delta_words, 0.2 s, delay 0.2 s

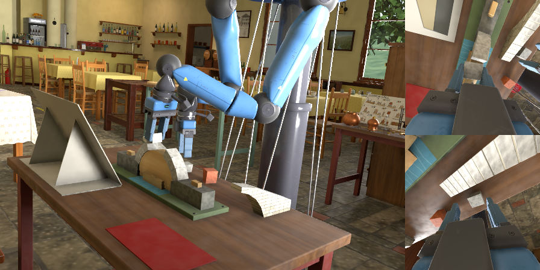R -36 352 1412, 3 100 -2, -29 3 96, 64. L -129 260 1222, -14 98 14, 68 0 73, 39. Base. Camera 1227, 2 20 98, 100 -8 0

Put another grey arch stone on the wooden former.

R right 7 down 15 away 9 tipaway 1 ccw 11 tipleft 2 open 1 L right 4 down 5 away 9 cw 6 close 11 B500500500
